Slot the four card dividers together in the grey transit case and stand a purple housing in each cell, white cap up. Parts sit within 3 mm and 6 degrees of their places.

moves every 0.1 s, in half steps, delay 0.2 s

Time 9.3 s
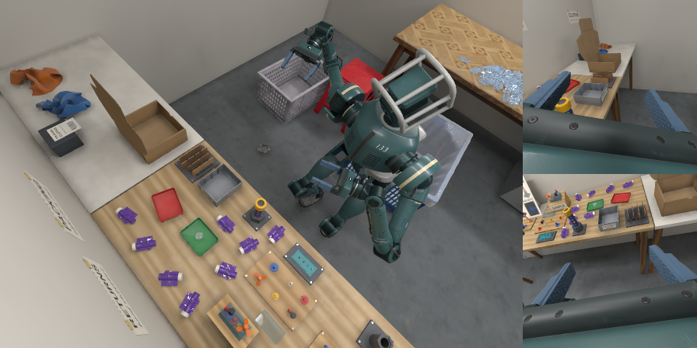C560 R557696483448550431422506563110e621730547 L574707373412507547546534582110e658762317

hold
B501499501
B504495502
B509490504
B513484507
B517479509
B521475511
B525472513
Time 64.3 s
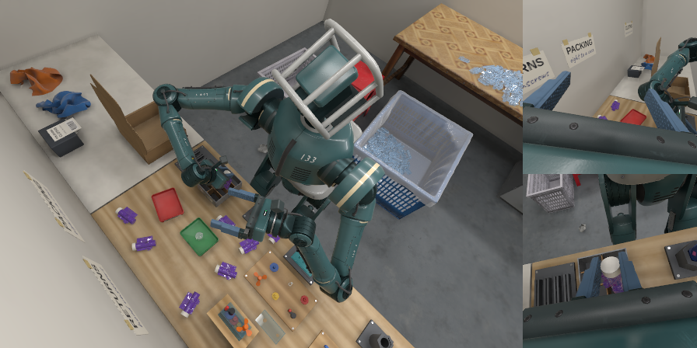C560 R496740384550572549570501428027e440687426 L493668318405507530530534589110e585723279

R512504514514500485500
R516504518520500478500
R518504522525500474500
R519504523526500472500
R518504522523498475500
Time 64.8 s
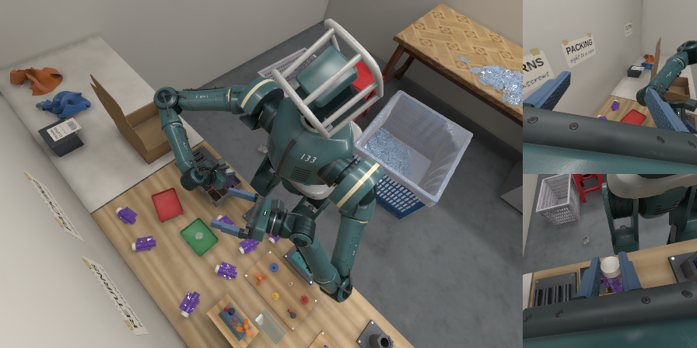C560 R499741387559557558570501428027e440691424 L493668318405507530530534589110e585723279

R513504515518498481500
R509506511514500485500
R506518505
R501530501e503510491
R501536499
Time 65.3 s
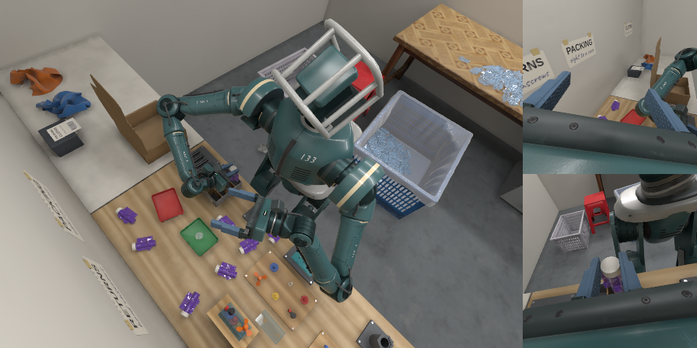C560 R502743391566538565570501429027e442697423 L493668318405507530530534589110e585723279

R501534496
R501532499
R500532500500500500500
R500532500
R497528500
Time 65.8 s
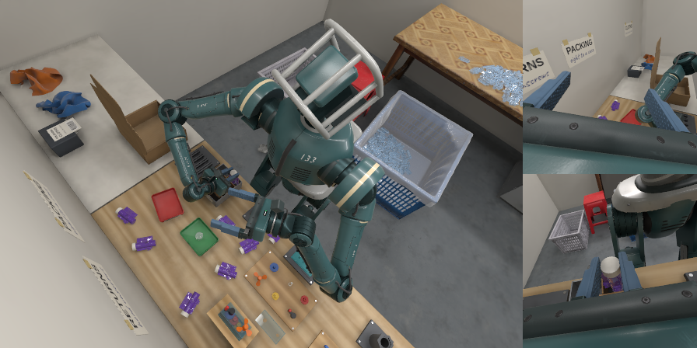C560 R503751391566537565570501429027e443701421 L493668318405507530530534589110e585723279

R499522501
R500514500
hold
hold
R500502500500500500518
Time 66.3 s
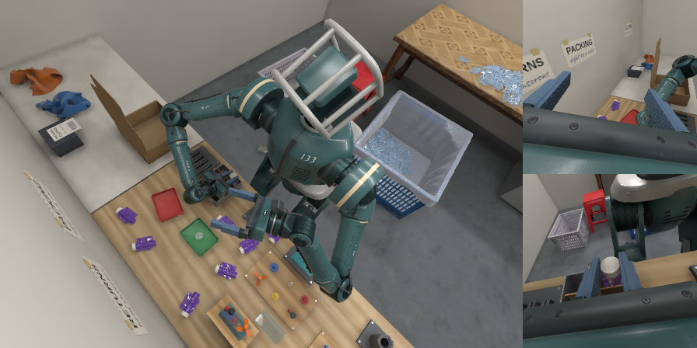C560 R503756391566537565570501429027e444703420 L493668318405507530530534589110e585723279

hold
hold
hold
R497496497499500501500
R487480485495504506500
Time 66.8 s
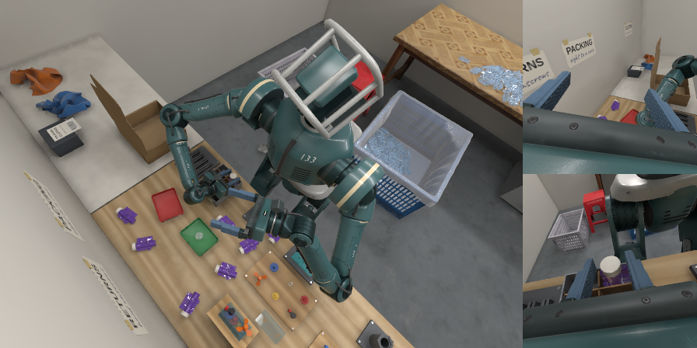C560 R503757391566537565570501429045e444703420 L493668318405507530530534589110e585723279

R472462471488506513500
R452464455482510519500e486452506
R433478443480512525500
R424490435477514528500
R420498433477512528500
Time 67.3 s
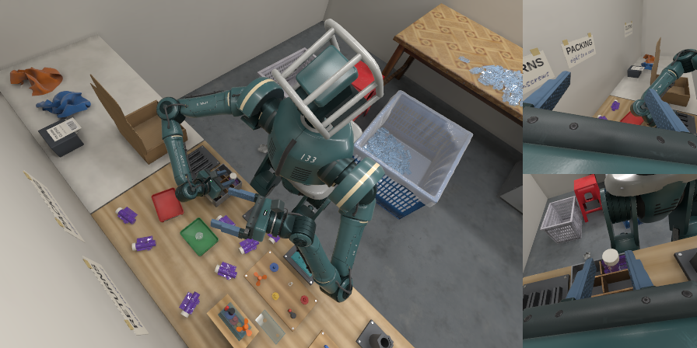C560 R495750384565550557566501425045e442697421 L493668318405507530530534589110e585723279

R418504432478512529500
R417506431480514530500
R417506431480514530500
R416508432480514530500e498478479
R414508434481514532500
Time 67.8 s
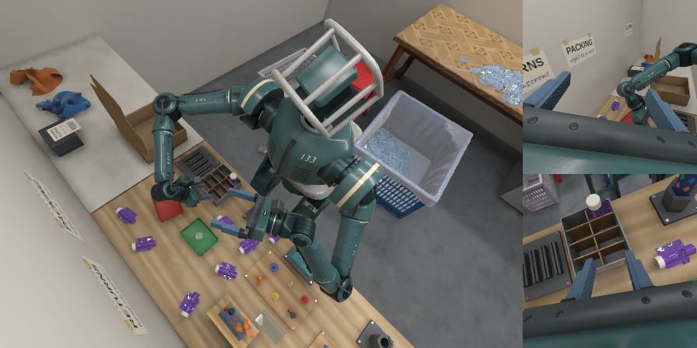C560 R472751364552578536555501417045e440690418 L493668318405507530530534589110e585723279

R416508432481512532500
R414508431481512532500
R414506431483514533500
R413506432484514534500
R411504431484514534500
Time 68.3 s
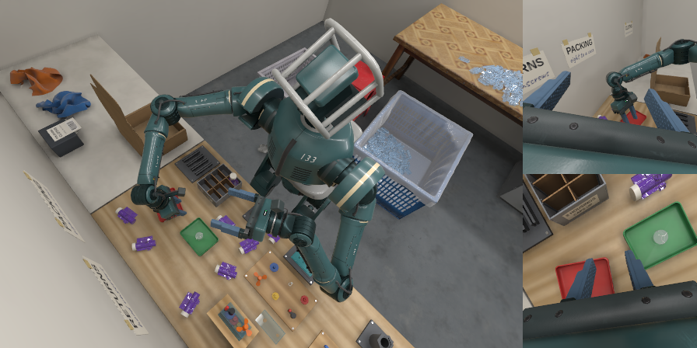C560 R449753346531594516545501410045e440686411 L493668318405507530530534589110e586723279

R413506432484514534500
R411506434486514536500
R413508435487514534500
R414508436487512534500
R419514440488512536500
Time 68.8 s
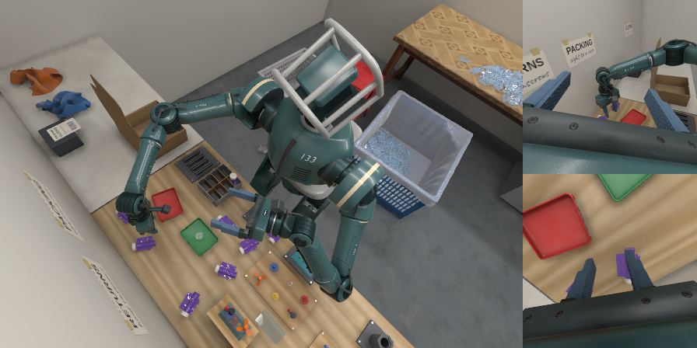C560 R428754330505600503534501406045e442685402 L493668318405507530530534589110e585723279

R427518446490512534500
R446528461492512529500
R465530476495508523500
R485524489496504513500
hold
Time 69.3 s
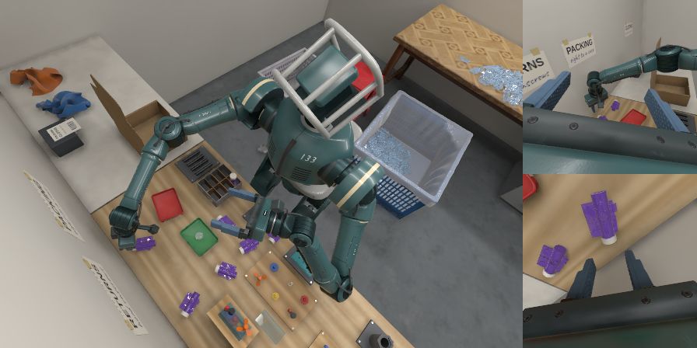C560 R411758316478597495524500403045e447686389 L493668318405507530530534589110e585723279

R500502500
hold
R500506500
R500528503
R499554504501500501500
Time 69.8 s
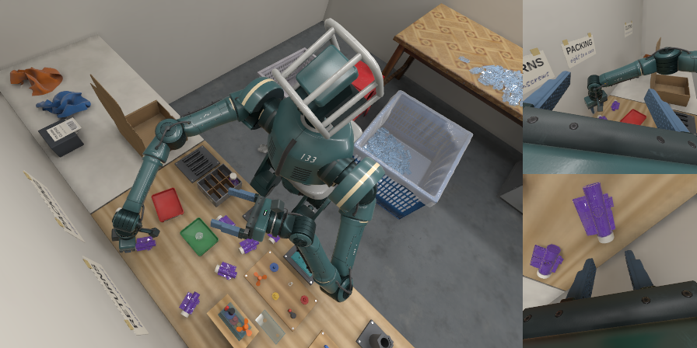C560 R410760315474596494523500403045e448688388 L493668318405507530530534589110e585723279

R497564503
R497558500
R497548500
R496536502
R497520500
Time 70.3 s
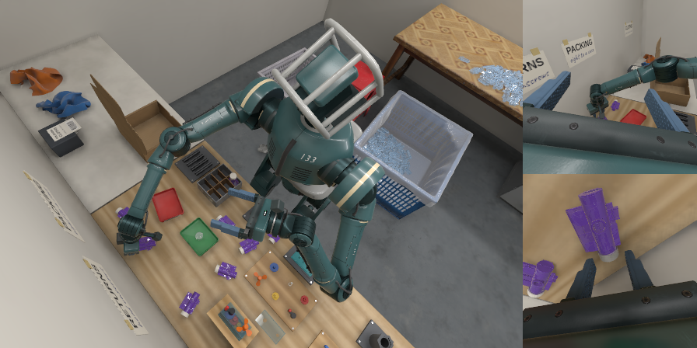C560 R409773316474596494523501403045e451694385 L493668318405507530530534589110e586723279

hold
R501500499499500501460
R501500499499500501460
R500500497500500500460
hold
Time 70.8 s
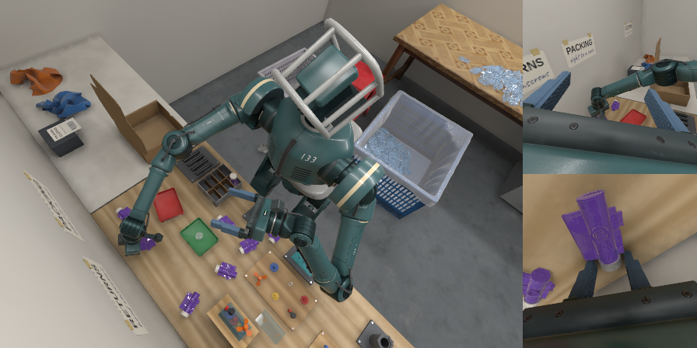C560 R409777316473596494523500403031e452697384 L493668318405507530530534589110e585723279

hold
hold
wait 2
R501482501500502500500
R503464503500506500500
R506462505500518500500
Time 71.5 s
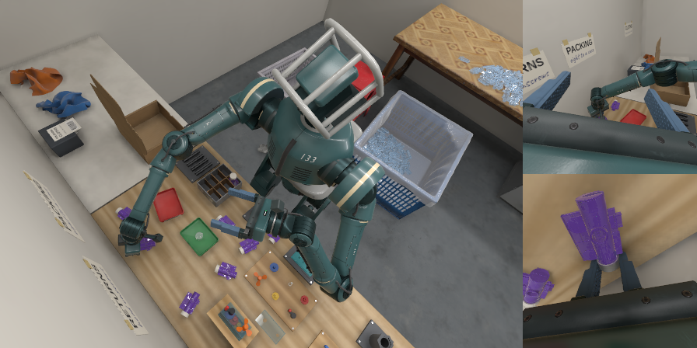C560 R409777316473596494523501403027e453697384 L493668318405507530530534589110e586723279

R510476507500528500500
R514488508501534499500
R514492508500536497500
R516494509499538499500
R516496509500538500500
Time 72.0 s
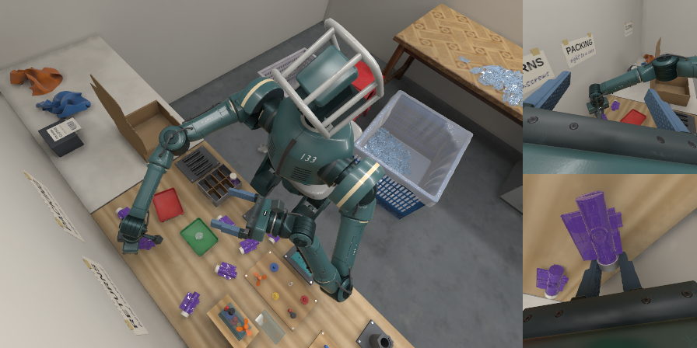C560 R411770317472596499505501400027e450693385 L493668318405507530530534589110e586723279

R515500511501538499500
R514500508501536499500
R516500509500536500500
R516500509500538500500
R516500509500538500500
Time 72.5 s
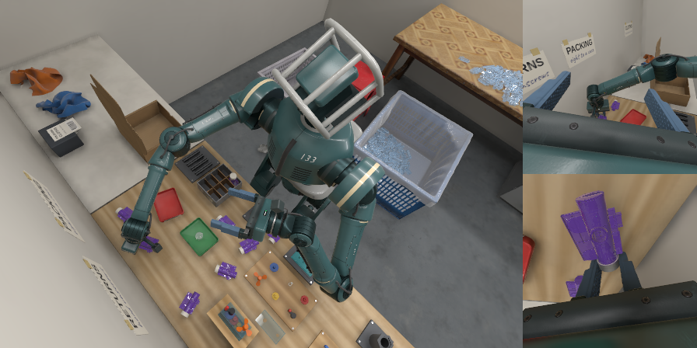C560 R415769320475596509468500405027e451692383 L493668318405507530530534589110e586723279

R517500508501538499500
R517498508501538499500
R517498508500536500500
R516500509500536500500
R516500509500538500500
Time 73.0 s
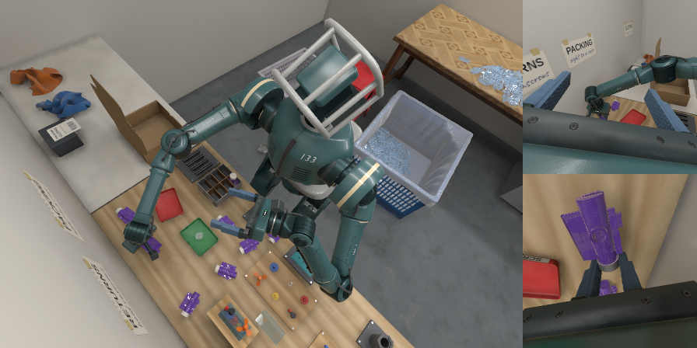C560 R419769322479596517440501420027e453693382 L493668318405507530530534589110e586723279

R516500507501538499500
R517500508501536499500
R517500508500536500500
R517500508500538500500
R517500508499538499500
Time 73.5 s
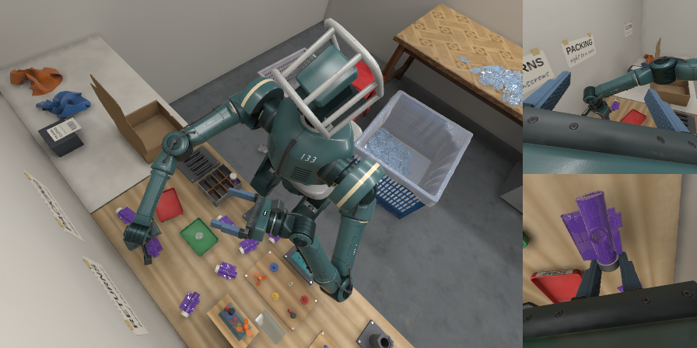C560 R423769324485596523417501444027e454693380 L493668318405507530530534589110e586723279

R517500508499538499500e496496502
R517502508500538500500
R516504507501536499500
R516510504501536499500
R514516505500536500500
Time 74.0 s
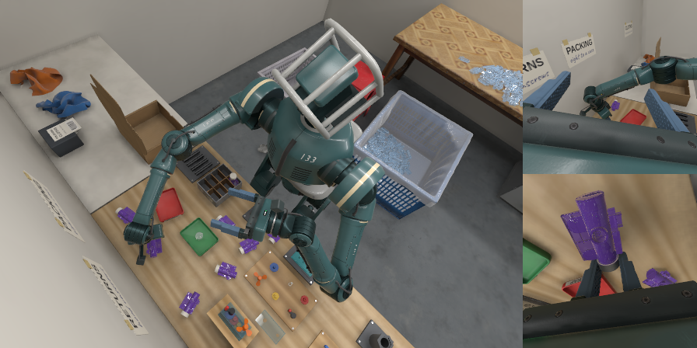C560 R428769327495596526402500479027e453694381 L493668318405507530530534589110e585723279

R513522504500530500500
R507524504500524500500
R504526501500518500500
R503526500500512500500
R500518500
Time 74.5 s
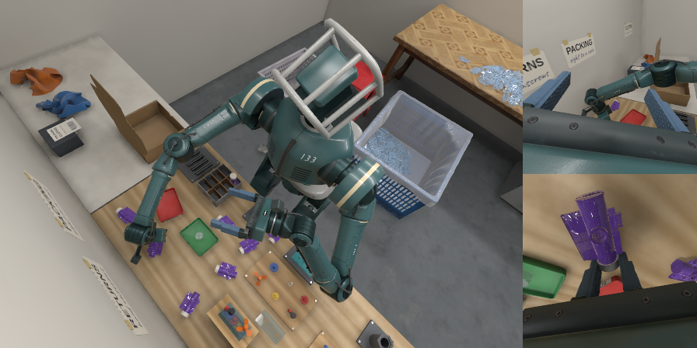C560 R431774328502596527400501506027e455697380 L493668318405507530530534589110e585723279

hold
hold
hold
R500502500500500500518
hold
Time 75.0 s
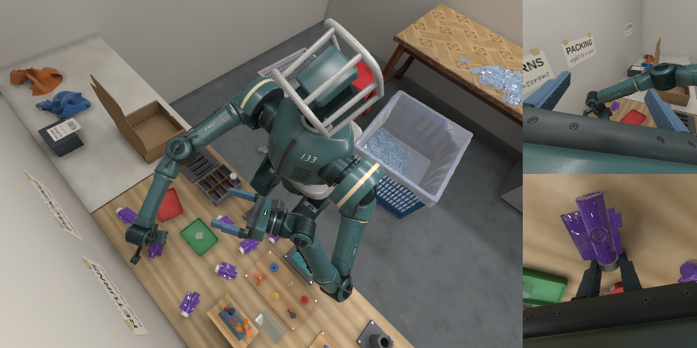C560 R431777328503596527401501510027e456698379 L493668318405507530530534589110e585723279

hold
hold
hold
hold
R496488499494500500500
R497462494487500502500
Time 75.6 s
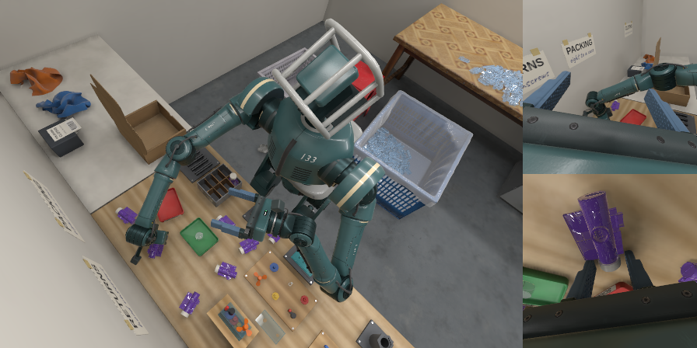C560 R432777328503596526401501510044e456698379 L493668318405507530530534589110e585723279

R497446494477500504500
R499450499469500504500
R500466506463500504500
R502478507461500504500
R500486508461500504500
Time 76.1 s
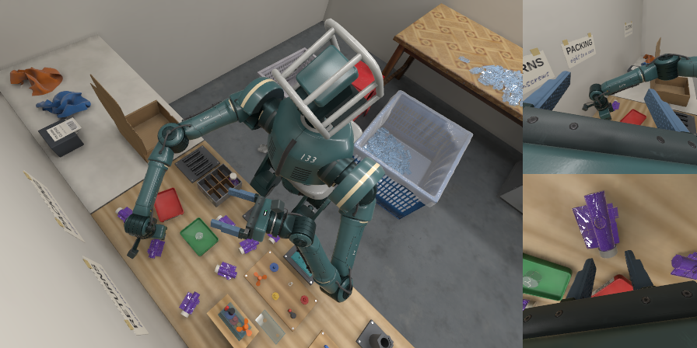C560 R431768327501599512400500510045e447693391 L493668318405507530530534589110e585723279

R502490510462500503500
R500492511461500504500
R500492511461500504500
R500494511461500504500
R500494511463500504500
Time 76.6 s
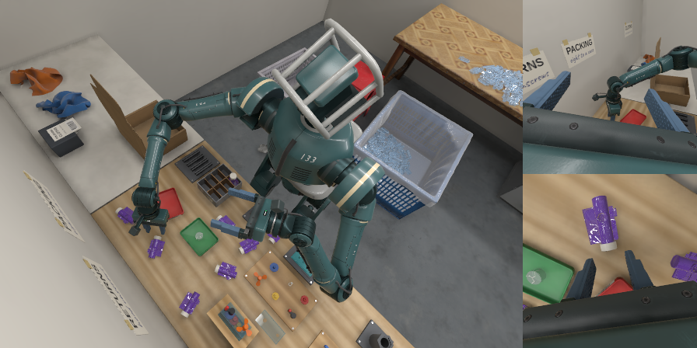C560 R431764329497596473400500510045e441693420 L493668318405507530530534589110e585723279

R500494511466500504500
R500494508473500502500
R500496506482500502500
hold
hold
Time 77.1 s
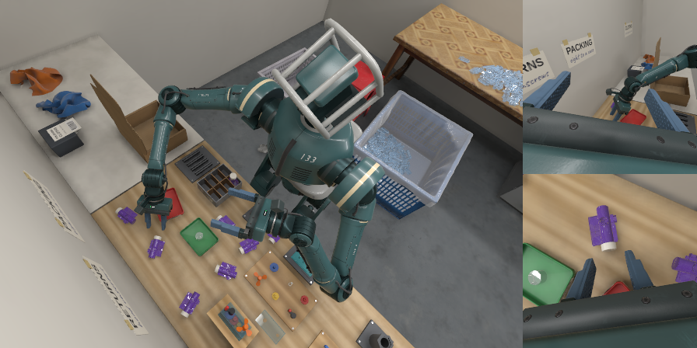C560 R432762332495585448400500510045e442695433 L493668318405507530530534589110e585723279

hold
R501524490503502500500
R501548479503504500500
R501558476503504500500
R499550480
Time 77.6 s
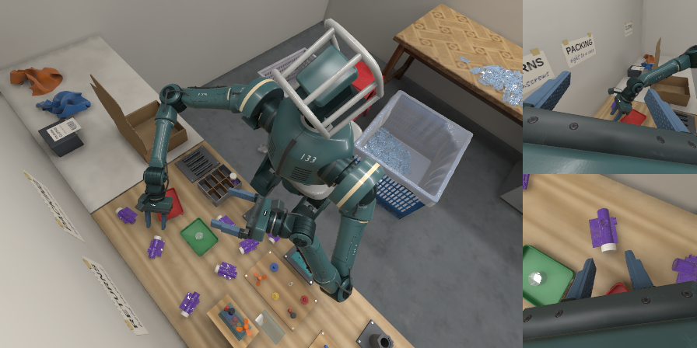C560 R432763331494583445401500510045e442696434 L493668318405507530530534589110e585723279

R499540483500502500500
R500532489
R498518493
hold
R500502500500500500460
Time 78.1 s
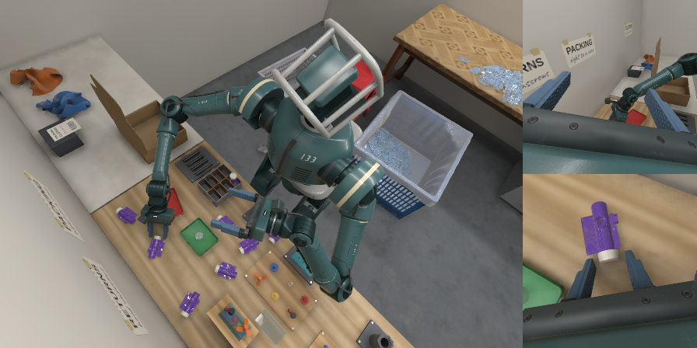C560 R432775326493584446401500512045e443702426 L493668318405507530530534589110e585723279

R500502500500500500460
R500502500500500500460
R500502500500500500466
hold
hold
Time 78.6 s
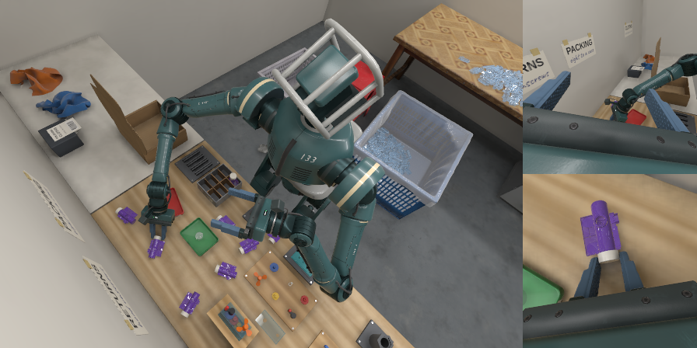C560 R432776326493584446401500512028e443702426 L493668318405507530530534589110e585723279

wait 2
R499478501506504500500
R502454507513508498500e489466495
R513434521521514495500e487458499
R530430539528518493500e489456509
R544438558529520492500
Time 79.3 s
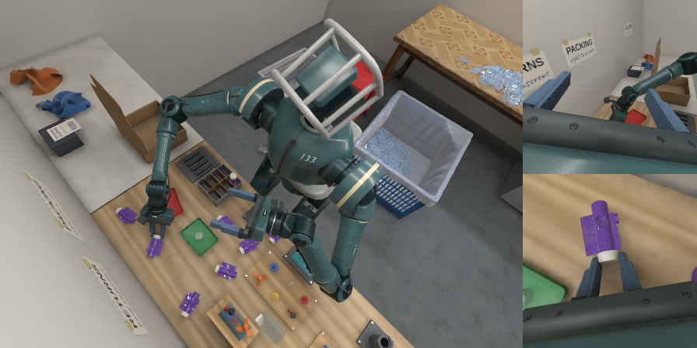C560 R432770327492587451401500516027e442697426 L493668318405507530530534589110e585723279

R553446572532520492500
R561456579532520489500
R564458581534520488500
R566464584533520485500
R568464585532522483500
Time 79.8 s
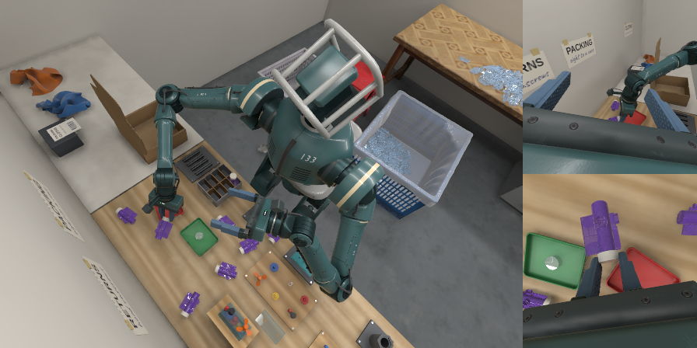C560 R444755344492597478406500534027e440689431 L493668318405507530530534589110e585723279

R569464587529522483500
R571464588531520482500e502480521
R571464585531520482500e502482521
R572464584529522481500e504484525
R571466583528522479500e507490528
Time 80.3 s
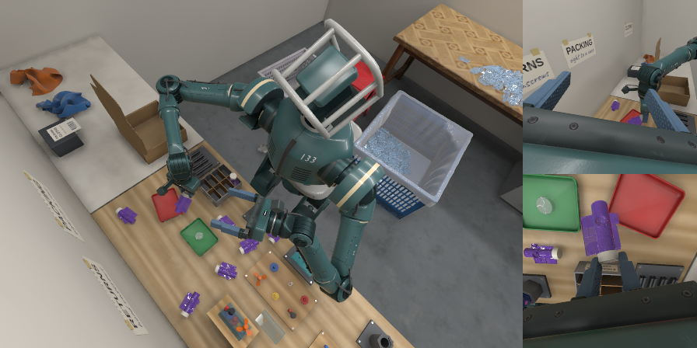C560 R460747364502600503413501550027e441685436 L493668318405507530530534589110e585723279

R571470583528520476500e508492532
R568474580528520476500
R562480572525520477500
R546496551521516481500
R531510532515512484500
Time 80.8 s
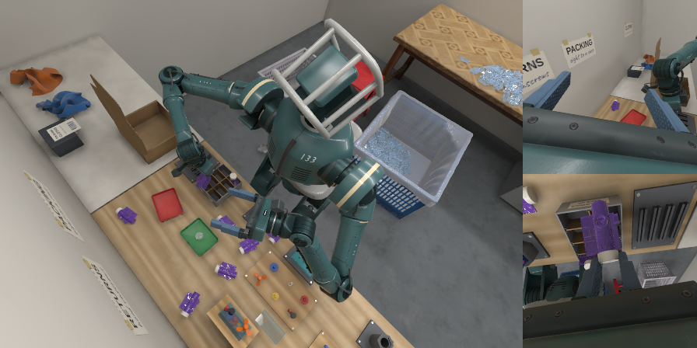C560 R479737388524593526426500567027e443682446 L493668318405507530530534589110e585723279

R515512514508508491500
hold
hold
R500500500
R501500501501500499500
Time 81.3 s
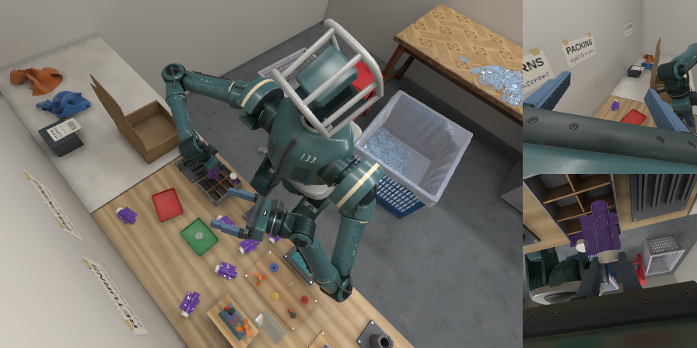C560 R484739394534588532431500573027e444683448 L493668318405507530530534589110e585723279

R506502505505500494500
R510504510511498488500
R515506514518498481500
R518506516522498477500
R520506519523500475500
R520506519523500475500
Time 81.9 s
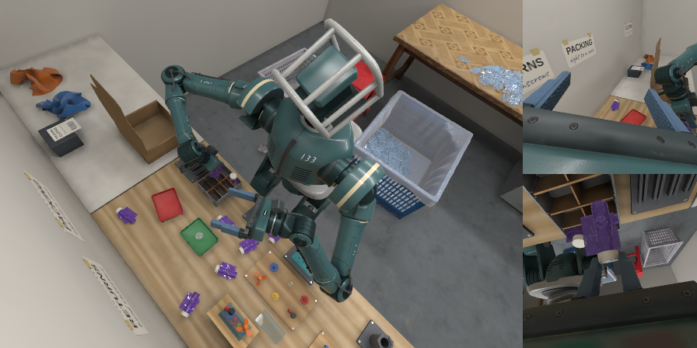C560 R487739396543581541431500572027e443686446 L493668318405507530530534589110e585723279

R518506519522500477500
R515504516519498480500
R513502512515498484500
R509504508510500490500
R504518504505500494500
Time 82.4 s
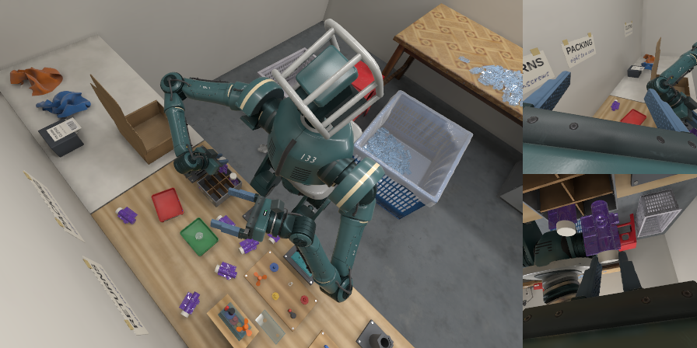C560 R491741401556563554430500572027e443690443 L493668318405507530530534589110e585723279

R501532501
R501536499
R501534496e498506490
R500532497
R500532500
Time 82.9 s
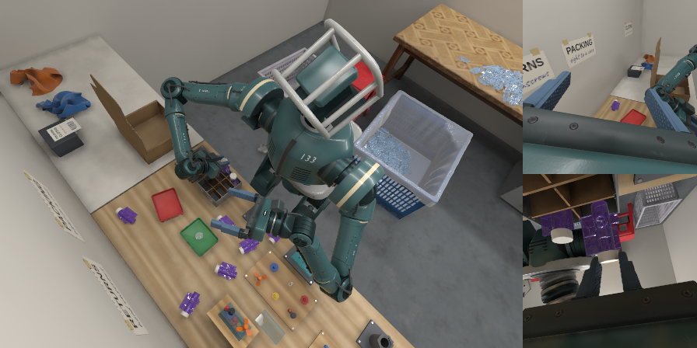C560 R492747402559557558430500571027e443693440 L493668318405507530530534589110e585723279

R499532501
R499528501
R500522500
R500514500
hold
